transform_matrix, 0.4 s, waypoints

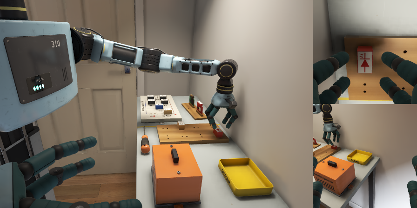R 383 -259 256, 69 71 -17, 71 -70 -2, 112, tips 19 -66 131, 19 66 131, -19 66 131, -19 -66 131. L 606 303 75, 0 0 -100, -96 -28 -1, 38, tips 19 28 131, 19 -27 131, -19 -28 131, -19 28 131. Base. Camera 481 -428 435, -17 91 -37, 98 19 1
right matrix: 0.136 0.713 0.687 0.383 0.104 -0.700 0.706 -0.259 0.985 -0.025 -0.170 0.256; gripper: 0.112; thumb: 0.019 -0.066 0.131; index: 0.019 0.066 0.131; middle: -0.019 0.066 0.131; ring: -0.019 -0.066 0.131
left matrix: 0.283 -0.959 0.005 0.606 -0.959 -0.283 0.002 0.303 0.000 -0.005 -1.000 0.075; gripper: 0.038; thumb: 0.019 0.028 0.131; index: 0.019 -0.027 0.131; middle: -0.019 -0.028 0.131; ring: -0.019 0.028 0.131
base: 0.000 0.000 0.000

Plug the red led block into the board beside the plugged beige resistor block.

right matrix: 0.135 0.713 0.688 0.383 0.104 -0.700 0.706 -0.259 0.985 -0.024 -0.169 0.256
left matrix: 0.283 -0.959 0.000 0.607 -0.959 -0.283 -0.003 0.305 0.003 0.001 -1.000 0.043; gripper: 0.024; thumb: 0.019 0.020 0.131; index: 0.019 -0.019 0.131; middle: -0.019 -0.020 0.131; ring: -0.019 0.022 0.131
